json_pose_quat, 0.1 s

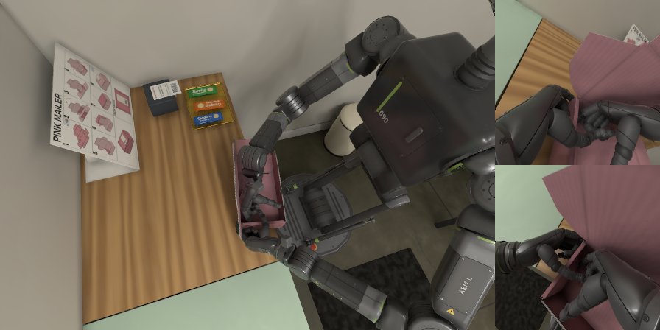R 405 61 855, -53 53 -66, 84 19 -51, 68, tips 15 -12 123, 14 97 125, 6 44 75, -10 40 66, -22 39 59. L 457 63 854, -2 -92 -40, -96 -9 26, 45, tips 20 -5 124, 15 -88 126, 7 -42 72, -10 -40 66, -22 -39 60. Base. Camera 561 226 1665, -17 -40 -90, -96 29 6
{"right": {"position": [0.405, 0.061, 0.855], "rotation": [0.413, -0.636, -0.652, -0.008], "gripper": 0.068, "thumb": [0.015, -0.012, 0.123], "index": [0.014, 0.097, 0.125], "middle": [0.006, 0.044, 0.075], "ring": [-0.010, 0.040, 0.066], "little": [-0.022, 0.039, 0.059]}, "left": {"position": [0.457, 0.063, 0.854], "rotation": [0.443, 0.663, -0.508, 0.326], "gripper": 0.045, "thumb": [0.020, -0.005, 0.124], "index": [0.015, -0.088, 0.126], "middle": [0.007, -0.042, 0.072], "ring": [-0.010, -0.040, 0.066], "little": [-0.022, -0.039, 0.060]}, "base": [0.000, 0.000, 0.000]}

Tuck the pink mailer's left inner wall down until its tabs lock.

{"right": {"position": [0.404, 0.068, 0.857], "rotation": [0.416, -0.625, -0.660, -0.010], "gripper": 0.067, "index": [0.020, 0.095, 0.126], "middle": [0.006, 0.043, 0.074], "little": [-0.021, 0.039, 0.060]}, "left": {"position": [0.453, 0.057, 0.841], "rotation": [0.442, 0.655, -0.516, 0.331], "gripper": 0.031, "thumb": [-0.005, -0.014, 0.121], "middle": [0.006, -0.047, 0.085], "little": [-0.021, -0.039, 0.060]}}
